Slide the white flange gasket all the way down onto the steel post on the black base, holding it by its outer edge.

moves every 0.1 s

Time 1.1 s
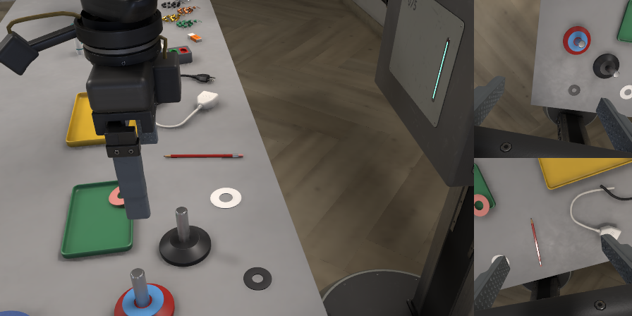C536 R455585476500600500493500600110e509510508 L475571343500600500492500600110e537500328

R500500500500500500496
R504504495500499500500
R509510488500497500496
R516519479500496500500
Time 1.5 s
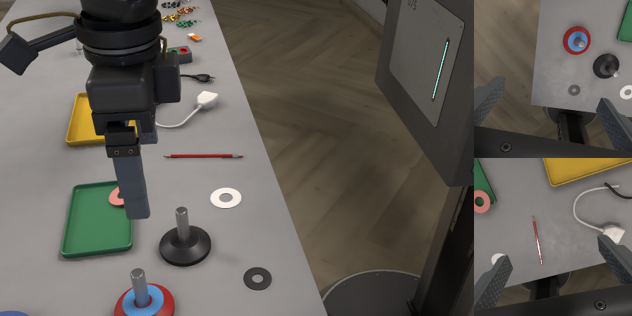C536 R457588472500600500490500599103e509510508 L475571343500600500493500600110e537500328

R522525471500496500496
R525529466500496500500
R525530465500496500496
R525531466499496500500e491512489
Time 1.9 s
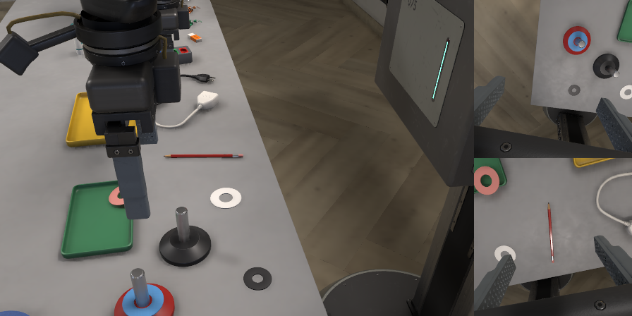C536 R467600458500600501484499599095e505515507 L475571343500600500493500600110e537500328

R526531466499496500496
R526530466500496500500
R526530466500496500497
R525532466500496499500
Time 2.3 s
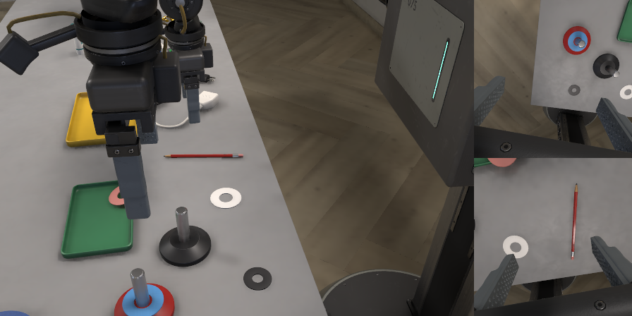C536 R477613444500600501479499598088e501521499 L475571343500600500493500600110e537500328

R524532467499496499496e481540481
R524533468499496500500e475562483
R524535469500496500496e477572479
R520533471500495500500e486559476
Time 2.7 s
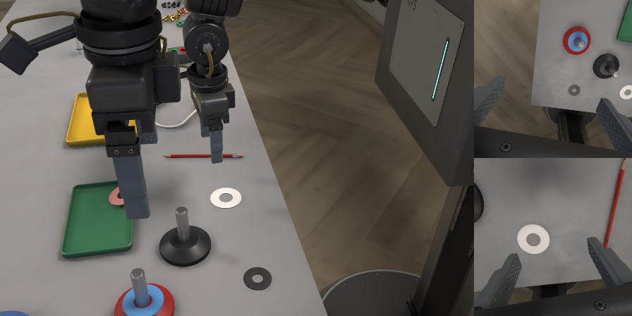C536 R487627431500600500473500596080e492543491 L475571343500600500492500600110e537500328

R518531474500495500500e494541475
R515527480500496500500e498527480
R511521488500497500500e500515486
R505512495500497500500e500507494
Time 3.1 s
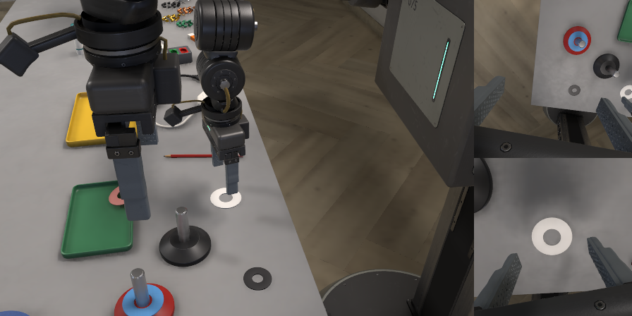C536 R492637424500600500468500595080e491556482 L475571343500600500493500600110e537500328

R502505499
hold
hold
R500501500
R500508500e500502499
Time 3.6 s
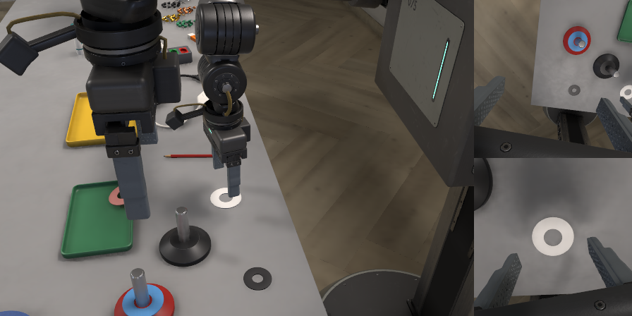C536 R492638423500600500467500594080e491557482 L475571343500600500493500600110e537500328

R500516500e500503498
R500519500e500505497
R500518500e500503498
R500516500e500503498
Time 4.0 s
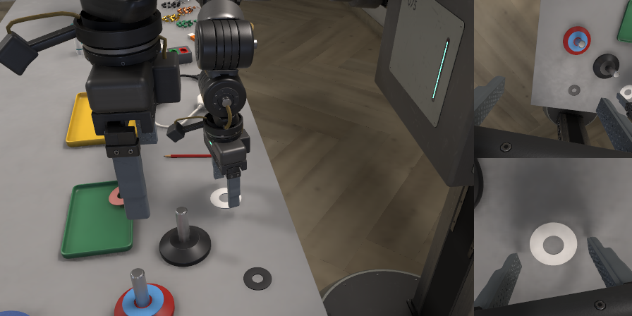C536 R492645423501600500467500594080e491558481 L475571343500600500493500600110e537500328

R500512501e500501499
R500508500
R500505500
hold
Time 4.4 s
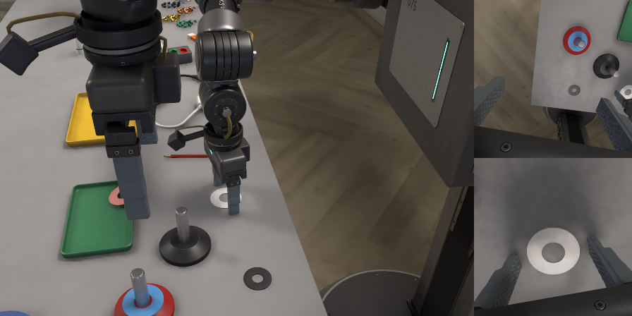C536 R492649423500600500467500594080e491559480 L475571343500600500493500600110e537500328

R500501500
hold
R500501500500500500460
R500501500500500500460
R500501500500500500460
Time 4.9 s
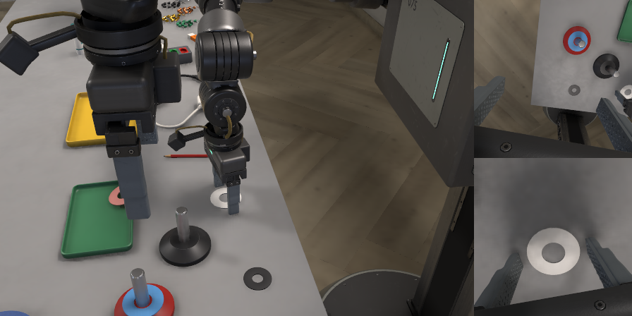C536 R492649423500600500467500594076e491559480 L475571343500600500493500600110e537500328

R500501500500500500460
R500501501500500500460
R501501501500500500490
R501501501500500500490
R500501501500500500490
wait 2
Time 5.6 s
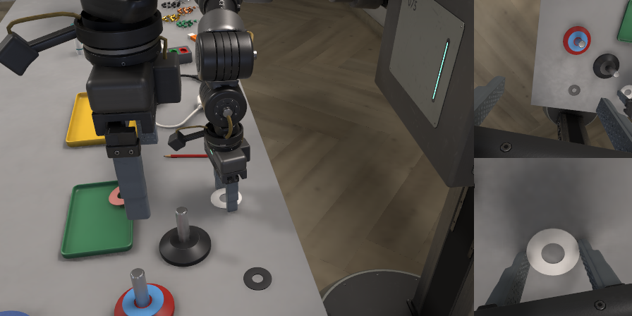C536 R492649423500600500467500594059e491559480 L475571343500600500493500600110e537500328

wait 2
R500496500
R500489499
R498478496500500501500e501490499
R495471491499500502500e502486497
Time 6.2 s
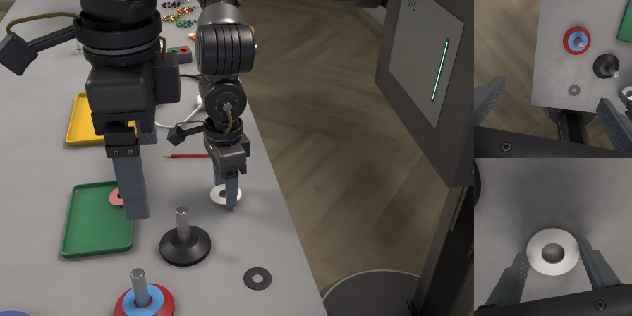C536 R492644423500600500467500594059e491557480 L475571343500600500493500600110e537500328

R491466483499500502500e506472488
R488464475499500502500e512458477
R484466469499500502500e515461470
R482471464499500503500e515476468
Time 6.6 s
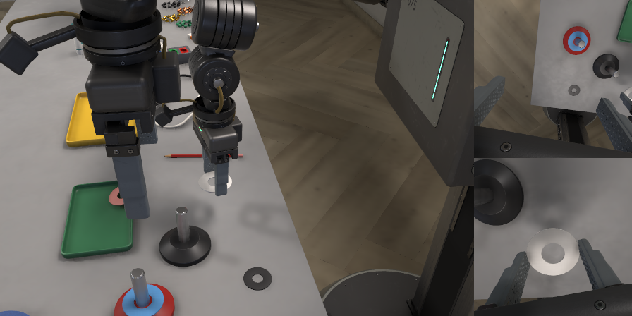C536 R488632415497600499467500594059e495543472 L475571343500600500493500600110e537500328

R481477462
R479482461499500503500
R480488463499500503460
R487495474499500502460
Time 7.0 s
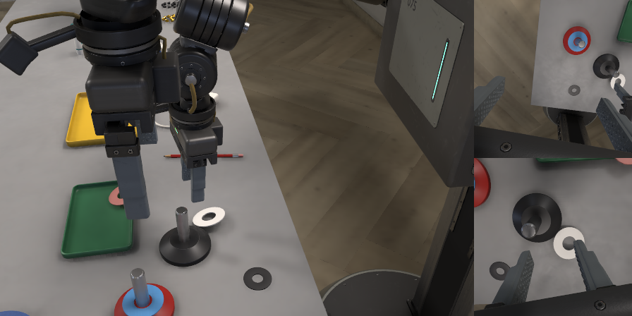C536 R479623400494600498467500594049e501540456 L475571343500600500493500600110e537500328

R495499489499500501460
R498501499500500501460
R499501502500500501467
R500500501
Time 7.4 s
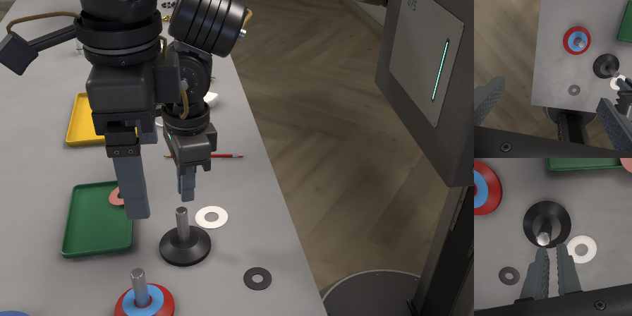C536 R477622395492600497467500594004e503540453 L475571343500600500493500600110e537500328

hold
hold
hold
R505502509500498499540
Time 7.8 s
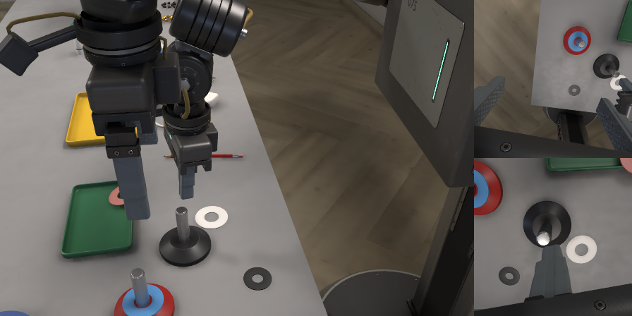C536 R477622395492600497467500594000e503540453 L475571343500600500493500600110e537500328

R510505518501495498540
R515513527501494497540
R517521530501494497540
R515527527501494497540
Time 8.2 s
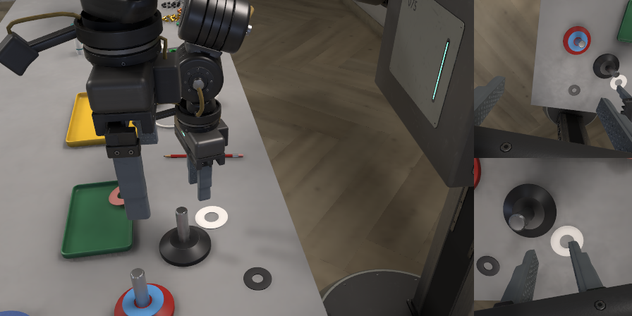C536 R483627404495600498460500592045e498542463 L475571343500600500493500600110e537500328

R511528519502494497535
R506524511502494497500
R503518504501495497500
R501509501501496498500
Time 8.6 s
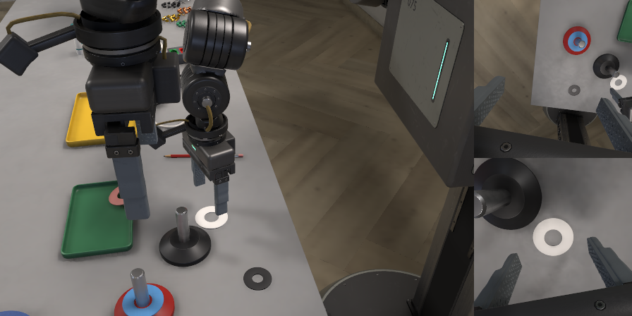C536 R485636410499600500453500588080e495549467 L475571343500600500493500600110e537500328

hold
R500499501500500500500
hold
R500500500
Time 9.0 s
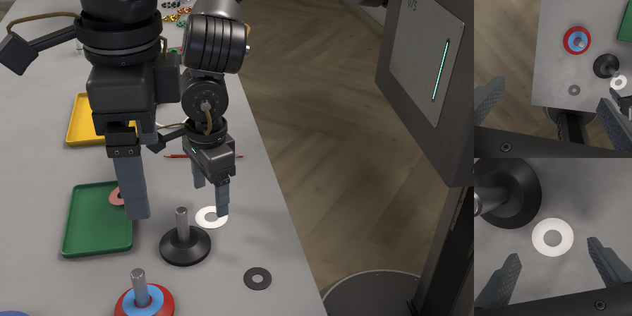C536 R486638410500600500451500587080e495549467 L475571343500600500493500600110e537500328

R500505500
R500512500e500505497
R500517500
R500518500
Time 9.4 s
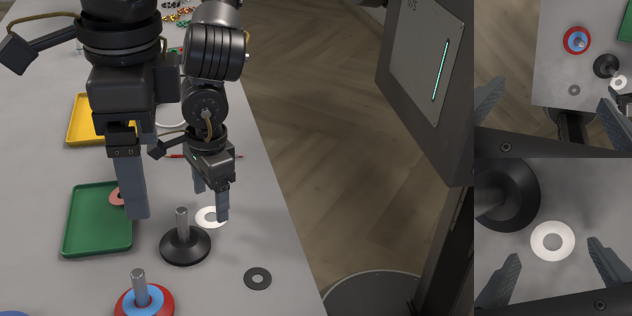C536 R486642410500600500451500587080e495551466 L475571343500600500493500600110e537500328

R500517500
R500514500
R501510500
R501506500
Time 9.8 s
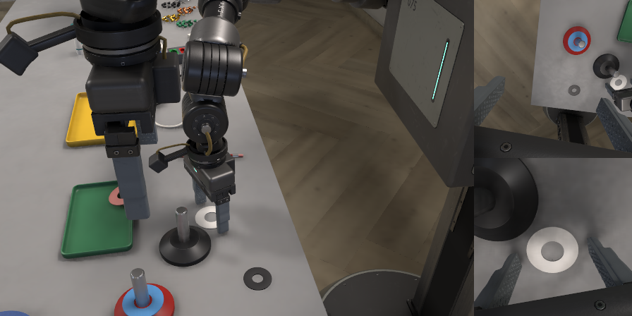C536 R486648410500600500451500587080e494556466 L475571343500600500493500600110e537500328

R500503500
hold
R500501500500500500460
R500501500500500500460
